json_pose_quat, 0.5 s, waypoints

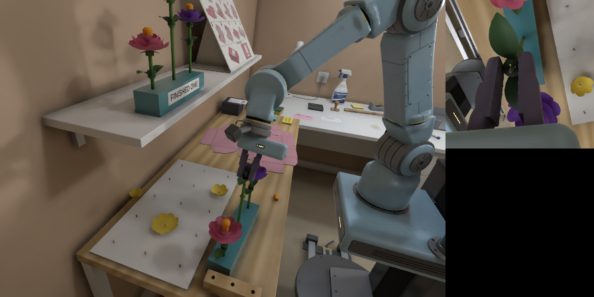R 471 318 225, 8 42 -91, 99 -11 4, 15. Base. Camera 390 753 535, 25 -83 -50, -95 -32 6
{"arm": {"position": [0.471, 0.318, 0.225], "rotation": [0.130, -0.723, -0.656, -0.174], "gripper": 0.015}, "base": [0.000, 0.000, 0.000]}

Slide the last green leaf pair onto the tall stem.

{"arm": {"position": [0.472, 0.321, 0.219], "rotation": [0.082, -0.732, -0.666, -0.116]}}
